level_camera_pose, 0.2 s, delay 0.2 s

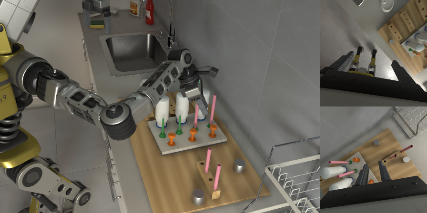R 170 688 949, 46 89 -3, -7 0 -100, 29. L -238 553 1311, 0 100 0, 77 0 -64, 110. Base. Camera 949, 1 58 81, 100 -2 0
R542672487546589497493500400029 L440638578500600500577500436110 B500500500

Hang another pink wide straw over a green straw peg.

R546672462549587497493500400029
